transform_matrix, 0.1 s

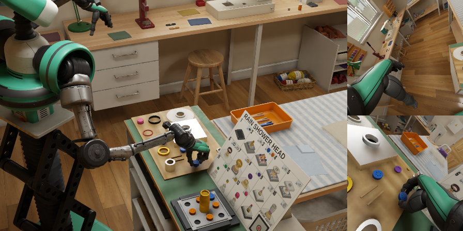R 321 -537 32, -1 1 -100, 96 -26 -1, 23, tips 16 28 125, 24 66 125, 6 66 126, -10 40 64, -21 39 58. L 453 88 404, 0 0 -100, -100 0 0, 96, tips 15 12 123, 21 -106 124, 4 -106 125, -13 -107 122, -28 -104 102. Base. Camera -844 -1313 1189, 66 50 -56, 61 -80 0
right matrix: 0.262 0.965 -0.013 0.321 0.965 -0.262 0.005 -0.537 0.002 -0.014 -1.000 0.032; gripper: 0.023; thumb: 0.016 0.028 0.125; index: 0.024 0.066 0.125; middle: 0.006 0.066 0.126; ring: -0.010 0.040 0.064; little: -0.021 0.039 0.058
left matrix: 0.000 -1.000 -0.002 0.453 -1.000 0.000 0.002 0.088 -0.002 0.002 -1.000 0.404; gripper: 0.096; thumb: 0.015 0.012 0.123; index: 0.021 -0.106 0.124; middle: 0.004 -0.106 0.125; ring: -0.013 -0.107 0.122; little: -0.028 -0.104 0.102
base: 0.000 0.000 0.000

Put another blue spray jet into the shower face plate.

right matrix: 0.262 0.965 -0.013 0.315 0.965 -0.262 0.005 -0.546 0.002 -0.014 -1.000 0.048; gripper: 0.008; thumb: 0.016 0.033 0.124; index: 0.023 0.064 0.125; middle: 0.006 0.061 0.124; ring: -0.010 0.040 0.061; little: -0.020 0.040 0.056
left matrix: -0.001 -1.000 -0.002 0.453 -1.000 0.001 0.002 0.088 -0.002 0.002 -1.000 0.404
